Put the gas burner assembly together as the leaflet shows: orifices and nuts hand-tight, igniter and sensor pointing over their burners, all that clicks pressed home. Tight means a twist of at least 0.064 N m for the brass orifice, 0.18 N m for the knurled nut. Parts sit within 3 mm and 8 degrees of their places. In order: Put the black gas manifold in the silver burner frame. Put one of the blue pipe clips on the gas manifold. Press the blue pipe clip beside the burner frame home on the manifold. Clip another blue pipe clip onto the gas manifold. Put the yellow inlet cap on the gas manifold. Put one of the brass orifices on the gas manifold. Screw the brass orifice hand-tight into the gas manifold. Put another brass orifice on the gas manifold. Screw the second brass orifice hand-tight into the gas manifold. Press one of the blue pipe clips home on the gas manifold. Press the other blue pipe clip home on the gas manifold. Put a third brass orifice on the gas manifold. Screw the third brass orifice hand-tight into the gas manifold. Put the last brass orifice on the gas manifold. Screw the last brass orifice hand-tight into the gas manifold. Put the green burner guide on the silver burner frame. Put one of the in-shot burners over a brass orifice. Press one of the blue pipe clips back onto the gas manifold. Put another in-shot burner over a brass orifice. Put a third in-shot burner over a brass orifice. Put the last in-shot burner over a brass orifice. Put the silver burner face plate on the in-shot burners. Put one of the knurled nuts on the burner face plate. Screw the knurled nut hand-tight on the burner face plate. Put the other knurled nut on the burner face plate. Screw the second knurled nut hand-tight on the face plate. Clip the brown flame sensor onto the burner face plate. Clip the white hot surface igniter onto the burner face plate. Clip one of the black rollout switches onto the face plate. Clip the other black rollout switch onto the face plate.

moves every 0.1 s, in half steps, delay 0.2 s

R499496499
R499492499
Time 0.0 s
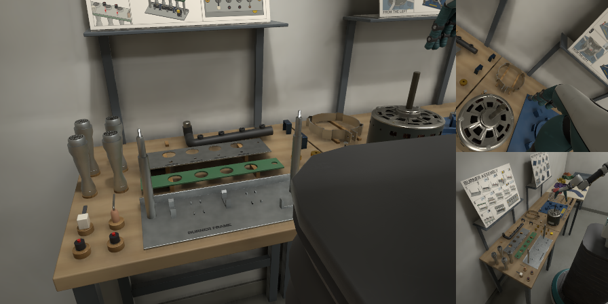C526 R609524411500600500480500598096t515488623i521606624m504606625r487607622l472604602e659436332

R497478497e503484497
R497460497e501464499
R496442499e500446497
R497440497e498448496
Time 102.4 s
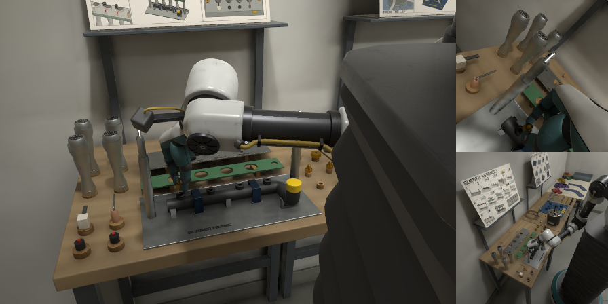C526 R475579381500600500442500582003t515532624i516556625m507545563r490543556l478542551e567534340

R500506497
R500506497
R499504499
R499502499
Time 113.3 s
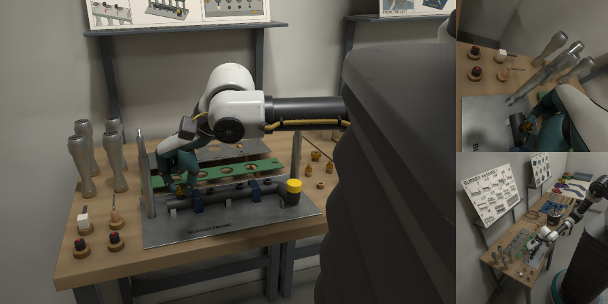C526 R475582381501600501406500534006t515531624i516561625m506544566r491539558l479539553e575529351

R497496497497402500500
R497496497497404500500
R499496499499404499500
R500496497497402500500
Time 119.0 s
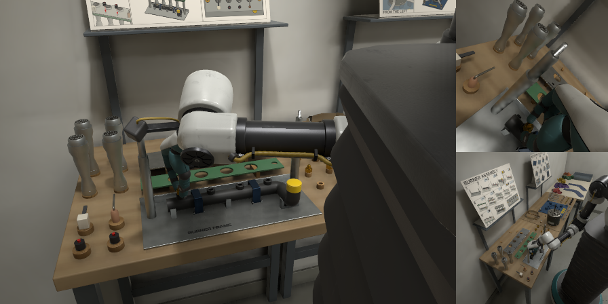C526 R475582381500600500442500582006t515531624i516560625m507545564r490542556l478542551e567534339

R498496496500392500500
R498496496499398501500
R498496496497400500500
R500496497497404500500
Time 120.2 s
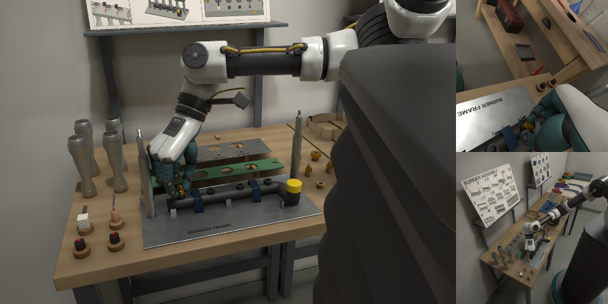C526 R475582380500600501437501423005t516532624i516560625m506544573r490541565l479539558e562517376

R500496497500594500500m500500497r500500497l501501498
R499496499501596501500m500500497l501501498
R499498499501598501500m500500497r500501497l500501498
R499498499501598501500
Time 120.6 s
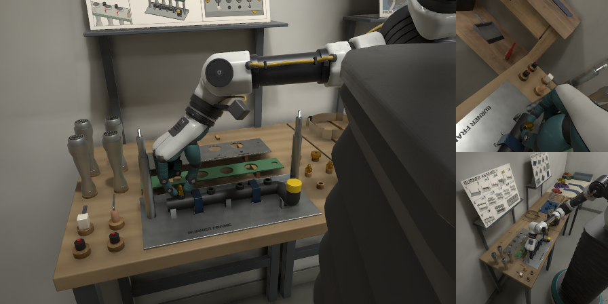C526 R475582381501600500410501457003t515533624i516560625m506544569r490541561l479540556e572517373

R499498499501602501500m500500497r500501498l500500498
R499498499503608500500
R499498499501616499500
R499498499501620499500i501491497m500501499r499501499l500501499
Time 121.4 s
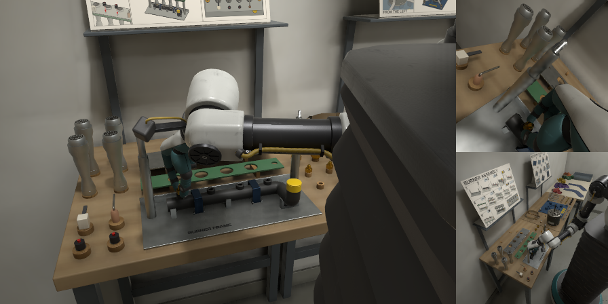C526 R475582381499600499449500586004t515533624i516560625m507545563r490542556l478542551e566534337

R500498500500406500500
R501498499500384500500
R500496497500380500500
R498496496500388500500
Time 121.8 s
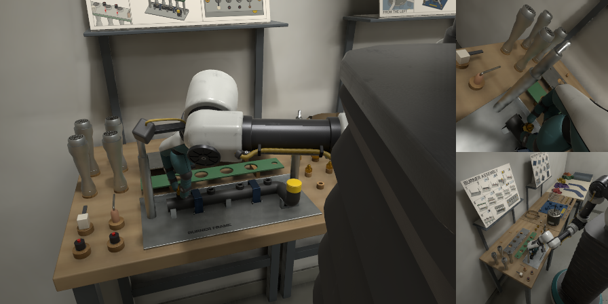C526 R475582381500600500434500575007t515531624i516562625m507544564r491541557l478541552e569533341

R498496496500396500500t500499500i500501500m500499503r499500503l500500502
R498496496499400499500
R498496496497404500500m500499503
R499496499497404500500m500499503r500500502l500500502
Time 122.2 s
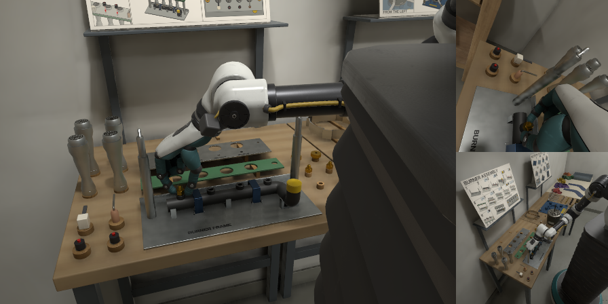C526 R475582381501600501400500509006t515531624i516562625m507544565r491541558l478541553e576524361

R499496499497402500500m500499503r500500503
R499496499499400499500i500501500m500500502r500501503l501498503
R498494496497422500500t500504500i500497500m499502505r500499505l501498504
R498496496497458500500
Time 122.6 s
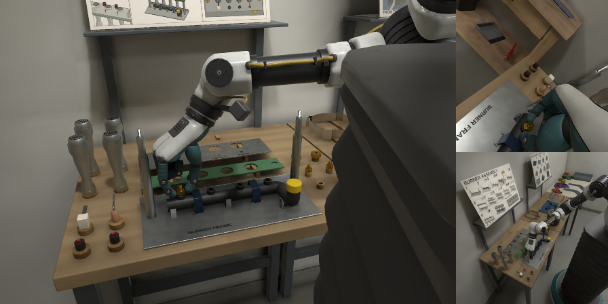C526 R475583380501600501415501448007t515531624i516563625m507542569r490541562l478541556e570517375

R500498497499508499500r500499502
R500498497500554500500t500501500i500499500
R501498499500584500500t500506498i500496498m500500499r500500498l500501499
R501498499501594501500t501510497i501492497m500500497r500500497l501500497
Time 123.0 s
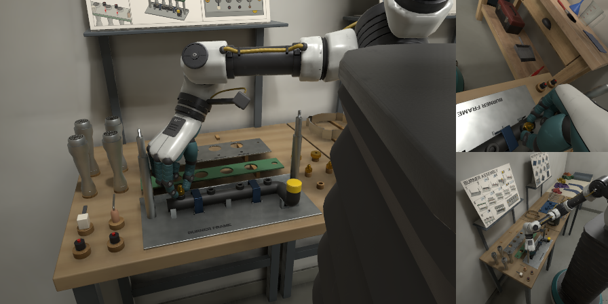C526 R475582380500600500437501422005t515532624i516561625m506543573r490540566l479539559e562516377

R499498499501596501500t501510497i501491497r500500497l501501497
R497498497501596501500m500500497r500500497
R497496497501598501500m500500497r500500497l501500498
R499496499501600501500m500500497r500500497l500500498
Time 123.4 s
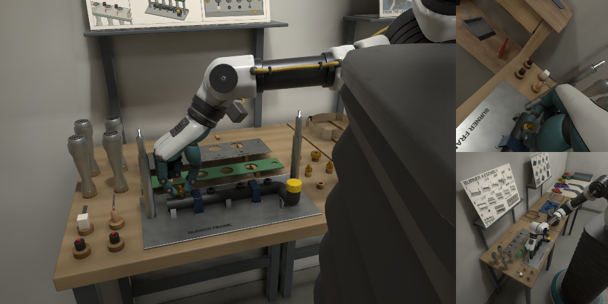C526 R475583381501600500404501473002t514535623i516559624m506544571r490540563l479539557e574519371

R499498499501606501500i501492498m500500497r500500497l500500498
R500498500503612500500m500500497r500500497l500500498
R500498500501620499500
R500498500501620499500t502508498i501493498m500500498l500500498
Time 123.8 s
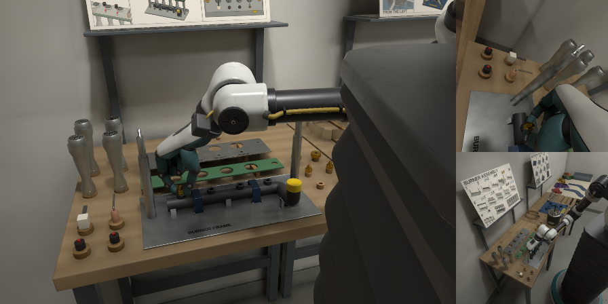C526 R475582381500600499407500537002t514535624i516559624m506544568r490540560l479540554e576528354

R499498499503586500500t501503499i501497499m500500499l500501500
Rt500499500i500501500m500500501r500500501l500500501
Rt500498500i500502500
R500496500
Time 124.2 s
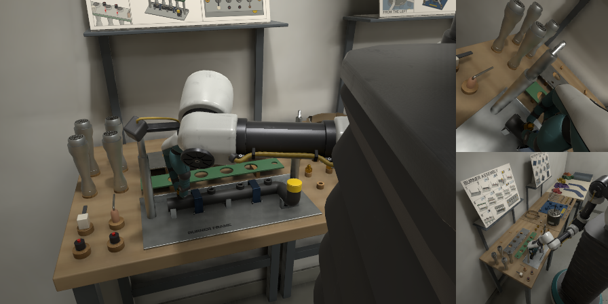C526 R475582381499600499451501587002t514534624i516559625m506544566r490540558l479540552e564535336

hold
hold
hold
Rt500501500
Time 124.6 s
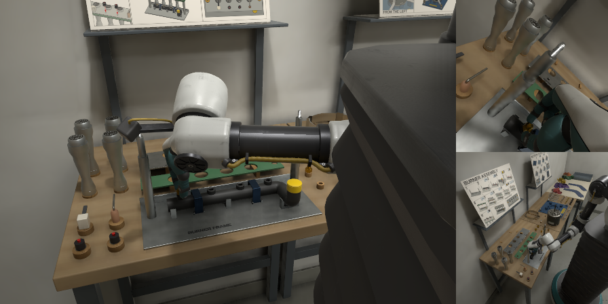C526 R475582381500600500459500591006t514532624i516561625m506544567r490540559l479540554e563535335

R500498497500496500500
R499498499499462499500
R499498499500420497500
R500498500501390499500
R501496499500382500500
R500496497499386501500
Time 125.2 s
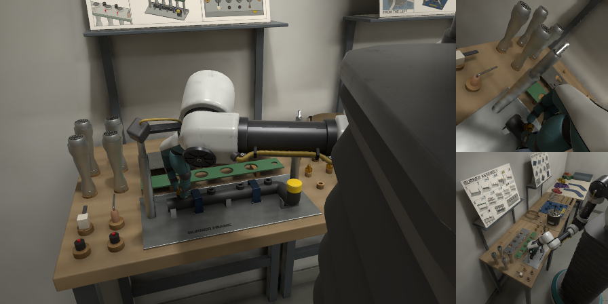C526 R475582381501600500439501579006t514532624i516561625m506544567r490540559l479540554e567534339

R498496496499394501500
R498496496499400501500
R497494497497402500500t500499500m500500502r500500502l500500501
R497496497497402500500i499501500l500500502
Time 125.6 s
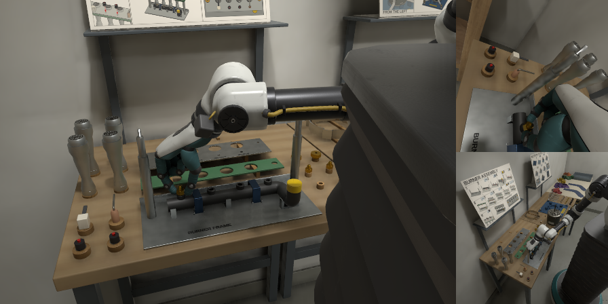C526 R475583381501600501401501516005t514532624i516561625m506544567r490540559l479540554e576525359

R499496499499404499500m500500502
R500496497497402500500r500500501
R500494497497408500500t501504500i500497500m500499506r500500505l501499504
R498496496497442500500t501504499m500499505
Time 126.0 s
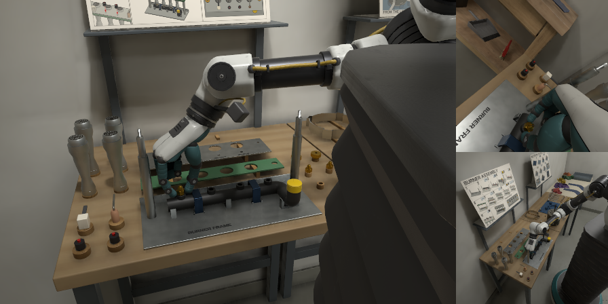C526 R475583380501600501411501454007t514531624i515562625m506544569r490540561l478540555e571517374

R497496497500486500500t500503500m500500504
R500498497500538500500t500502499m500500501
R501498499500574500500t501507498i501495498m500500498r500501498l500501498
R501498499500594500500t501511497i501491497m500500497r500500497l500500497
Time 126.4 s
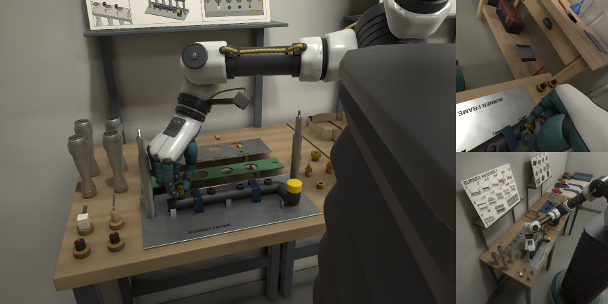C526 R475583380500600501437501422004t515533624i516560625m506543574r491540566l479539559e562517376

R500498497501596501500m500500497l501500497
R498496496501596501500m500500497r500500497l501500497
R499496499501598501500i502491497m500500497r500500497
R499498499501598501500m500500497l500500498
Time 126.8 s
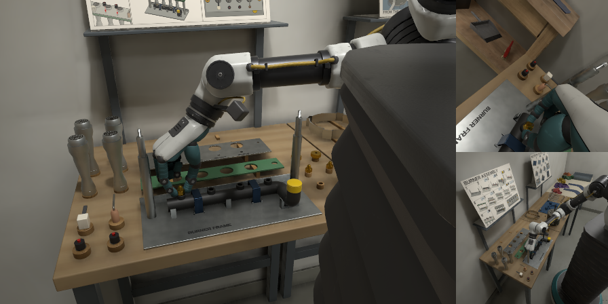C526 R475583381501600500409501459002t515534624i516559625m506543572r491540563l479539557e573518372

R499498499501602501500m500500497r499500497l500500498
R499498499501610501500
R497498500503618500500t502509497m500500497r500501497l500501498
R497498500503622500500
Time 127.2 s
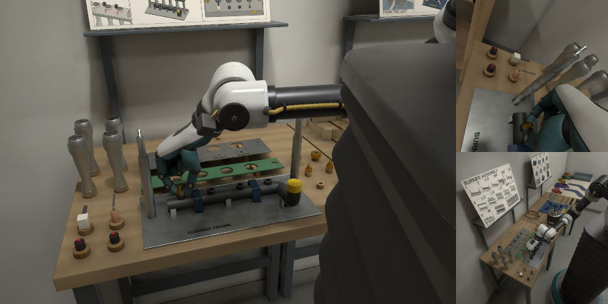C526 R475583381500600499405501531002t514534624i517559625m507544568r490540560l479539554e576527356

R499496499503602500500t501505499i500495499m500500499r500500499
R499496499501558499500t500501500i500499500m500500502r500499501l500499501
R499496499501498499500t500498500i500502500m500500502
R499498499501438499500
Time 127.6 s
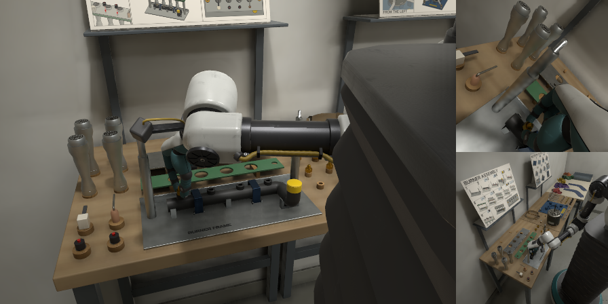C526 R475582381499600500452500587002t514534624i516559625m507544565r490541557l479540552e565534337

R500498500501398499500
R501496499501384499500
R500496497500382500500
R498496496499390501500
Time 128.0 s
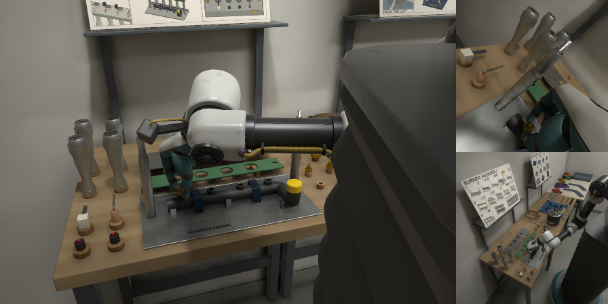C526 R475583381500600500438500578005t514532624i517561625m507544567r490540558l479539553e570533342

R497496497497398500500
R497496497499402499500i500499500
R498496496499404499500r500500501
R500496497497404500500t500499500i499501500m500500502r500500502l500500503
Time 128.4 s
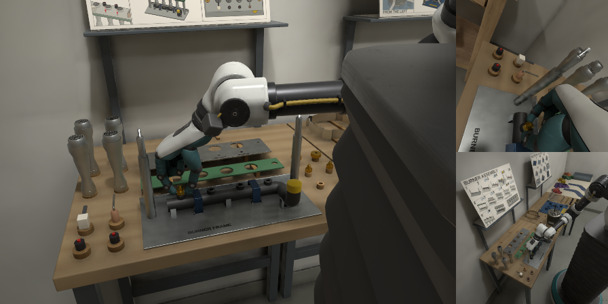C526 R475583381501600501400501506006t515532624i516561625m507544567r490540558l479539553e576523363

R500496497497402500500
R499496499497402500500t500501500i499499500m500500507r500500506l500500506
R498496496497428500500t501502500r500501506
Rt501506499i501494499m500500502r499501502l501501501
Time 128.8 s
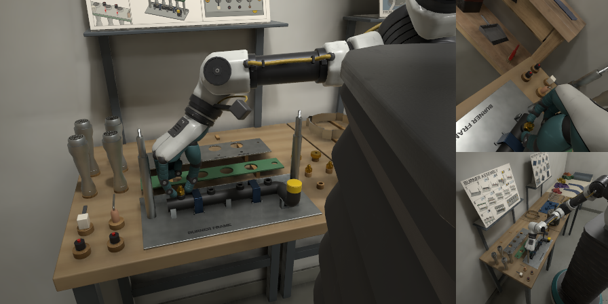C526 R475583380501600501412501452006t514531624i516562625m507544568r491539560l478539555e569516375

R500498497500518500500t501509498i501491497m500500497r500500497l501501497
R500498497500562500500t501507498i501494498r500500497
R501498499500590500500t501508498i501494498m500500497r500500497l500500498
R501498499500596500500t501509498i501494498m500500497r500500497l500500498
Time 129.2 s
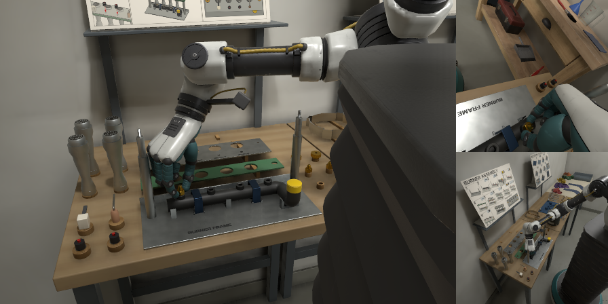C526 R475583380500600500437500423004t515533624i516560625m507543573r490540564l479539558e563516376

R500498497501596501500t501509498i501492498m500500497l500500498
R499498499501596501500i501491497m500500497r500500497l501501498
R499498499501598501500t502509497i502490497m500500497l500501498
R499498499501600501500t502510497m500500497r500501498l500501498
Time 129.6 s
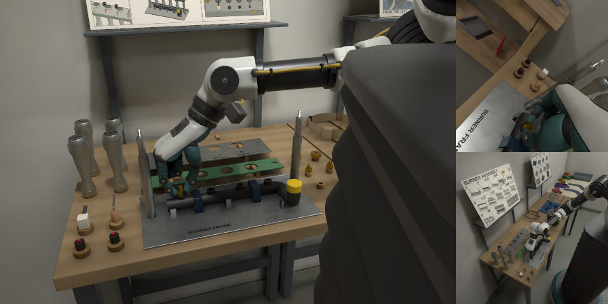C526 R475583381501600500403501476002t515534624i516560625m507544568r490540560l479540554e574519371

R499498499503608500500
R499498499503614500500i501490497m500501498l500501498
R499498499501620499500r499501499
R499498499501614499500t501507498i501492498
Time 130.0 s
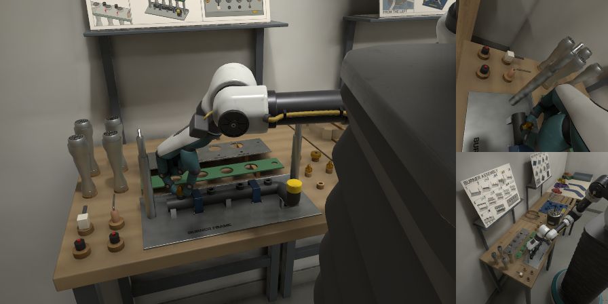C526 R475583381500600500409500541002t515534624i517559625m507544565r490541557l479541552e575528353

R499498499501576499500t500502499i500497499m500499500r500500501l500500501
R499496499503528500500t500499500i500501500m500499501r501499501
R499498499501470499500t500498500i500502500l500499501
R499498499501428499500
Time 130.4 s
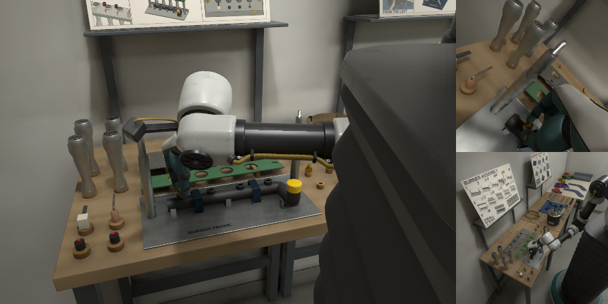C526 R475582381500600499457500590003t515533624i516559625m507544564r490541557l478542551e564535336

R500496500501406499500
R501496499500400500500
R500496497500400500500
R498498496500398500500
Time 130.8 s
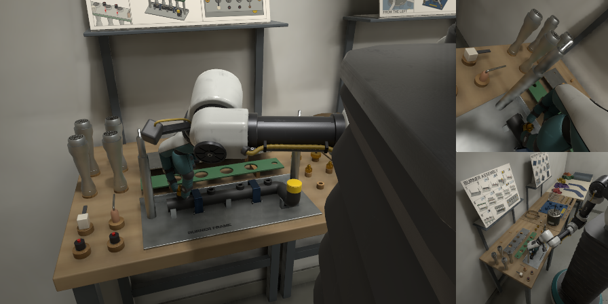C526 R475583381501600500428500569006t515531624i516561625m507544564r491540558l478541552e570532343

R497498497499400499500
R497496497497400500500
R497496497497402500500
R500496497499408501500t500503500i499497500m499500510r499500508l501498508
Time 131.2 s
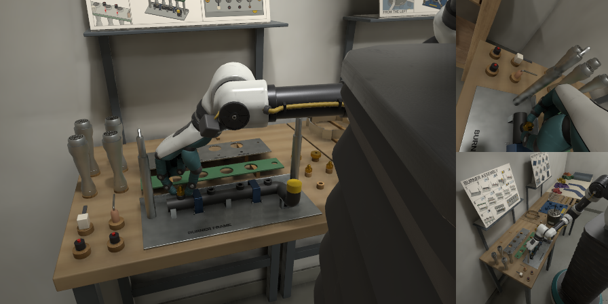C526 R475583381501600501400501510006t515531624i516562625m507544564r491540558l478541552e576524361

R499496499499438501500i500497499m499500509l501498507
R499496499497476500500i500498500m499500507
R499498499499526499500i500497499
R500498497500566500500t500507498i501493498m500500499r500500499l500501499
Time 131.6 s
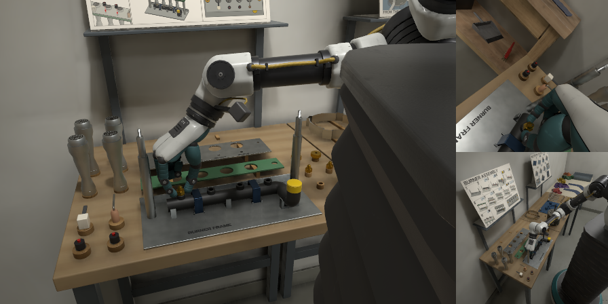C526 R475583380500600501410500457004t515532624i516561625m506543570r490540562l479539556e571517374

R500498497500590500500t501511497i502490497m500500497r500500497l501500497
R500498497500598500500l501500497
R499498499501600501500i501490497m500500497r500500497l501500497
R499498499503600500500t503510497m500500497r500500497
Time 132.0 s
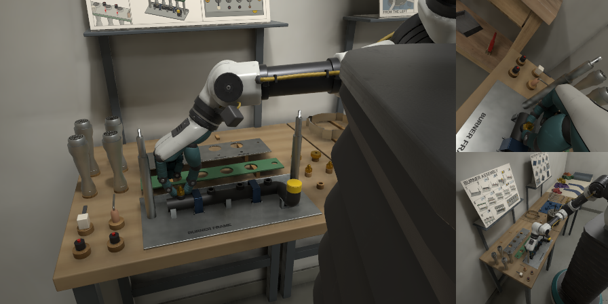C526 R475583381500600500401500485002t514534624i516559625m506543572r490540564l479539558e575520368

R499498499503600500500m500500497l500500498
R499498499501600499500m500500497r500500497l500500498
R500498500501600499500
R500498500501600499500t502509497i501492497m500500498l500500498
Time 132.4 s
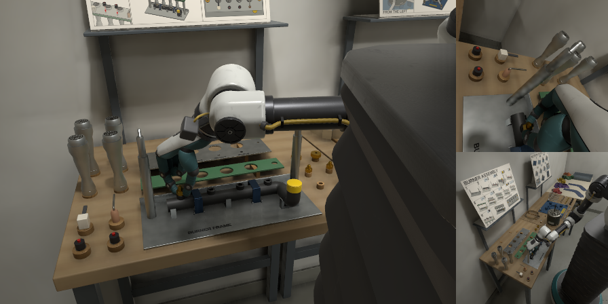C526 R475583381500600500413500549002t514534624i516558625m506544569r490540561l479539555e574530350

R499496499503570500500t501504499i501497499m500500499r500501500l501500500
R499496499503534500500t500499500i500501500m500500501r500500501l500500501
Rt500497500i499503500
Rt500496500i499505500
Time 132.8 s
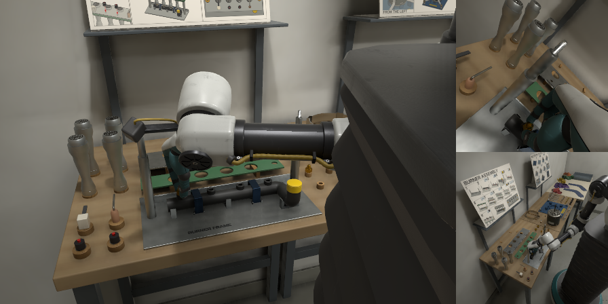C526 R475583381500600500457500590002t514534624i516558625m506544566r490540558l479539553e564535336

Rt501495500i499506500m500500502r500500502l500500502
Rt501497500m500501503l501499502
Rm500501504r500500502l501499503
Rm500500502r500500502l500500502
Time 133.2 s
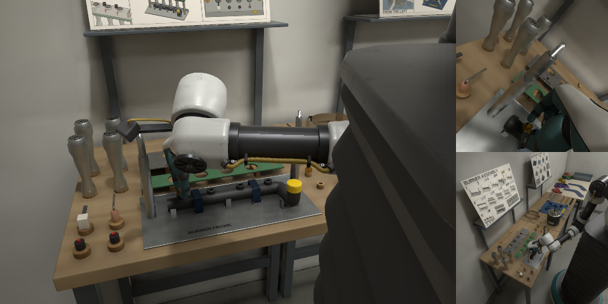C526 R475582381500600500460499592009t514529624i515563625m506544568r490540560l478539554e563535335

Rm500500502r500500502l500500502
Rm500500502r500500502l500500502
Rr500500502
Rm500500502r500500502l500500501
Rl500501501
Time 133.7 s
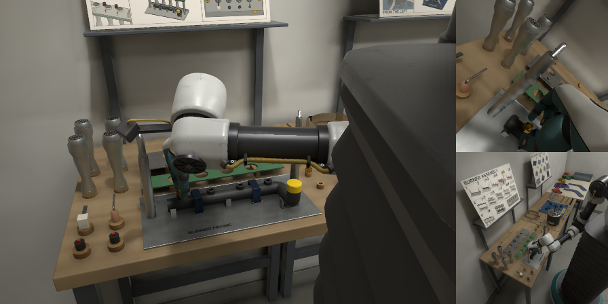C526 R475582381500600500460500592012t515528624i515566625m506544573r490540564l479538558e563535335

R500498497500488500500
R499498499500456500500
R499498499499426499500
R499496499500410500500
R500496497500408500500
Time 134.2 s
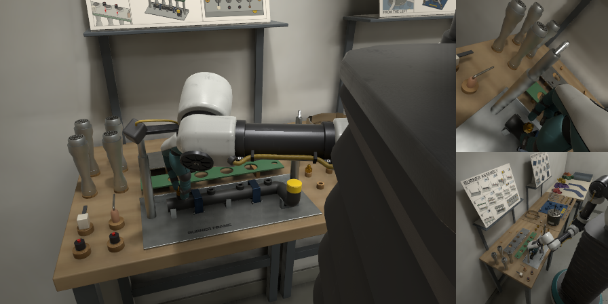C526 R475583381500600500445500584012t515528624i515566625m506544574r490540566l479539559e565534336

R500496497500408500500
R498496496500406500500t500501500
R498496496499406501500t501505499i501495499m500500499r500500499l500500499
R498498496499420501500t500501500i500499500m500500501r500500501l501500500
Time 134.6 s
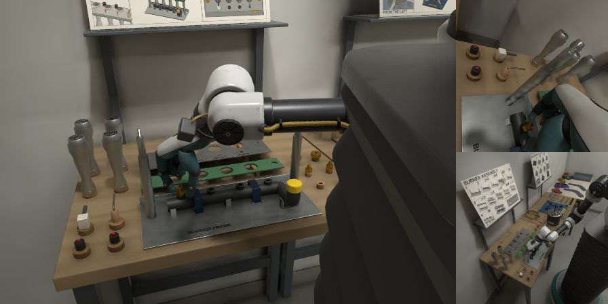C526 R475583381501600501407500537012t515528624i515566625m506544574r490540566l479539559e574529351

R499496499499452501500t501504499i501496499m500500499r499500500
Rt500498501i500502501m500500501r500500501l500500501
Rt500503500i500497500m500500499r500500499l500500499
Rt500502501i500498501m500500501r500501500l500499500
